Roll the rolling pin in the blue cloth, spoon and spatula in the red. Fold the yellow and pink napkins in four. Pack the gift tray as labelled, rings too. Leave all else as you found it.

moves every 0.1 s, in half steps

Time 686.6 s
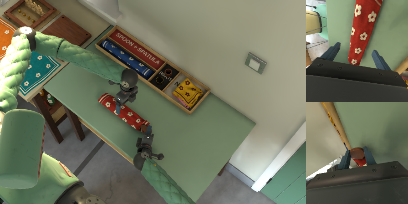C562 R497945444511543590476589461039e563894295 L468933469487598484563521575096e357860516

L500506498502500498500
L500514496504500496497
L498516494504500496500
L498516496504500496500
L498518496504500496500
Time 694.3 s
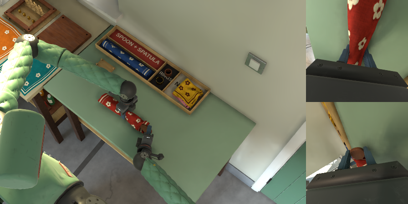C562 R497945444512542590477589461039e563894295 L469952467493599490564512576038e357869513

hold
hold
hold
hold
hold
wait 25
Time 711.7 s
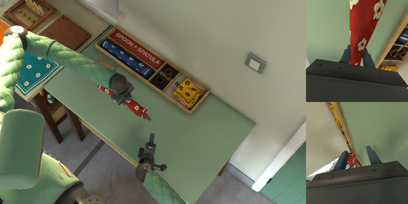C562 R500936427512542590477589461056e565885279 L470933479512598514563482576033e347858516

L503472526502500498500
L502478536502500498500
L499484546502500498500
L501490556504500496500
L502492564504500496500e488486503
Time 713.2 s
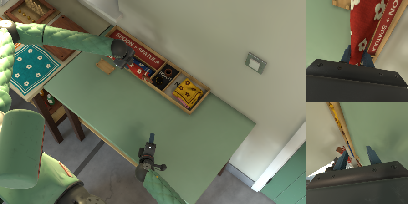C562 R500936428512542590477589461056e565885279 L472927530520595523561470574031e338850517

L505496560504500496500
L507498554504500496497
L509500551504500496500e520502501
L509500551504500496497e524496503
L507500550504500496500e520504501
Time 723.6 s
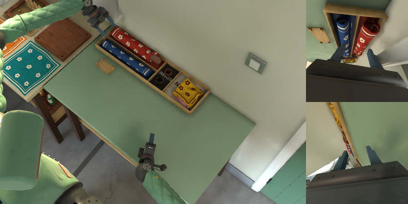C562 R500936428512542590477589461056e565885279 L444927583555580478564476574066e321856512

L483502525488498495500e526508505
L497496514494496500500
hold
hold
L496494500
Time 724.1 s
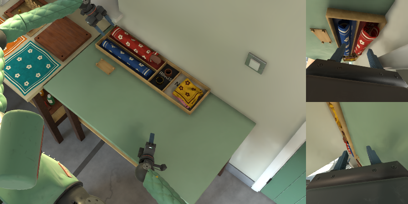C562 R500936428512542590477589461056e565885279 L442927584556579475563479575066e322856512

L490496493
L487496487
L485496479
L483494477
L485494479
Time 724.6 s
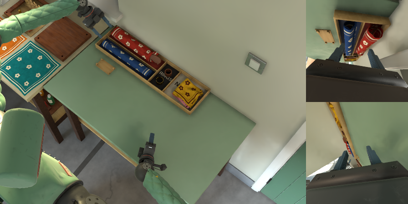C562 R500936428512543590477589461056e565885279 L438928581557579475562479575070e316856511

L493496488
L498498494
hold
hold
L508494494504500504500
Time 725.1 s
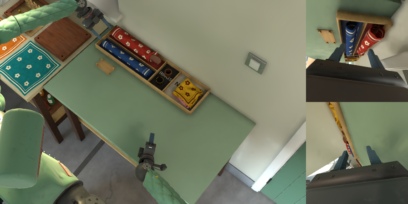C562 R500937428512543590477589461056e565885279 L438928580556579475562479575070e314856510

L517494489508498506500
L523494487508498508500
L521496487508498508500
L523494487508498508500
L521494489508496508500
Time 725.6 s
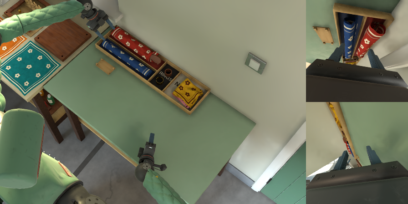C562 R500936428512543590477589461056e565885279 L444927577550585482562479575070e317854512

L523494487508498508500e528488510
L521496487508498508500e531488512
L523494487508498508500e532496510
L523496487508498508500
L521496487507498510500
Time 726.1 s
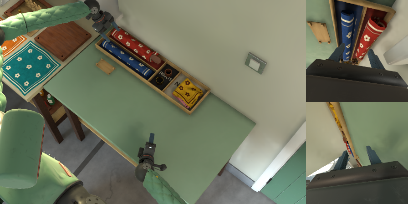C562 R500936428512542590477589461056e565885279 L450927574543589489563479575070e321851514

L521494489508496508500
L521494487508498508500
L521496487508498508500
L529498490509498511500
L534502492509498513500
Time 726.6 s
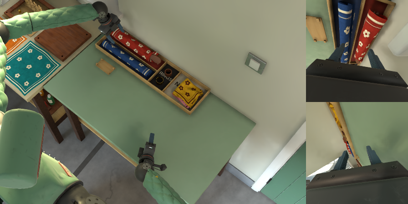C562 R500936428512542590477589461056e565885279 L457927572535594497563479575070e326849515

L538502492509496513500
L540504494509496511500
L540504494509496511500
L540504494509498513497
L538504494509498513500e570496508
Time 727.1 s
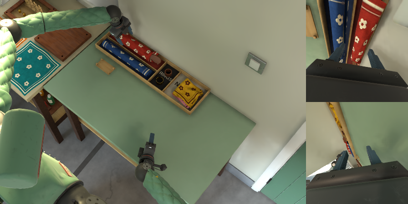C562 R500936428512543590477589461056e565885279 L468930571525597505563480575070e339849518

L538504494509496513500
L540504494509496513500
L536506496509498511500
L528514498508498508500
L520520499504498506500
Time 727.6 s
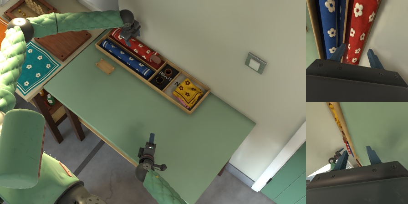C562 R500937428512542590477589461056e565885279 L477933571515598513563481576067e353848519

L514526501504498504500
L512526501
L506524502502500502500
L502522498
L498522498
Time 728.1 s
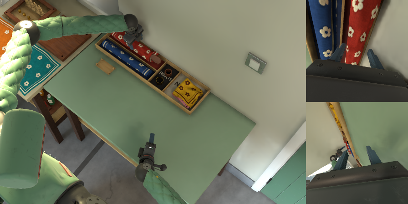C562 R500936428512542590477589461056e565885279 L480941571512598514563481575067e359851518

L496522500
L498520498
L498518498e522512495
L498508498
hold
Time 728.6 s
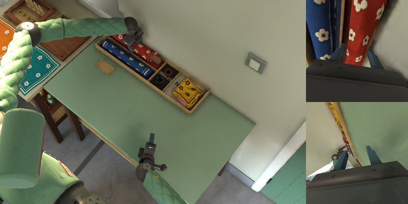C562 R500936428512542590477589461056e565885278 L480946571512598514563481575067e360853517

hold
L498496498500500498497
hold
L498498498500500500500
L498498498500500500497
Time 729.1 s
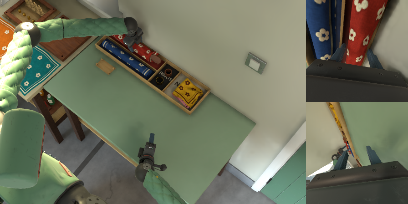C562 R500936428512542590477589461056e565885278 L480946571513598514563481575061e360853517

hold
hold
L498496500500500500497
hold
L498496498500500500497
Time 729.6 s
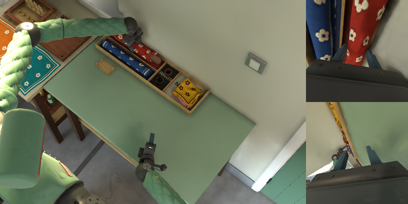C562 R500936428512542590477589461056e565885278 L480946571513598514563481576055e360853517

hold
L498498498500500500497
hold
L498498498500500500497
hold
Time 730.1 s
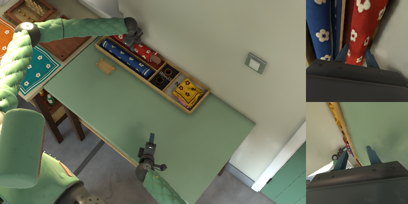C562 R500936428512542590477589461056e565885278 L479946571513598514563481576049e360854517

L498496498500500500497
hold
L498496498502500500497
hold
L500498498500500500500
